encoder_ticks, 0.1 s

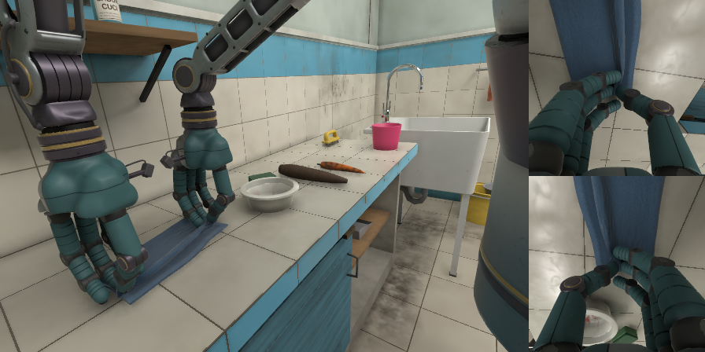R joints -60 101 -4 37 -7 56 11, 450 609 36, 2 6 -100, 59 80 6, 1, tips 0 -9 229, 37 5 231, 0 20 236, -37 3 230. L joints 70 37 -3 107 -13 19 -6, 218 751 36, -1 -4 -100, -59 -81 4, 2, tips 0 11 230, 37 -3 231, 0 -19 236, -37 -2 231. Torso joints 223. Camera -220 506 343, 95 -8 -31, -11 -99 -8
1367,3199,2005,2469,1971,2684,2172,1,0,-9,229,37,5,231,0,20,236,-37,3,230,2847,2468,2019,3264,1897,2270,1975,2,0,11,230,37,-3,231,0,-19,236,-37,-2,231,223

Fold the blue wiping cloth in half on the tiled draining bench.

1367,3200,2005,2466,1971,2686,2172,0,0,3,223,37,3,230,0,4,230,-37,3,231,2845,2471,2018,3257,1897,2280,1976,0,0,-4,223,37,-3,231,0,-2,231,-37,-2,231,223
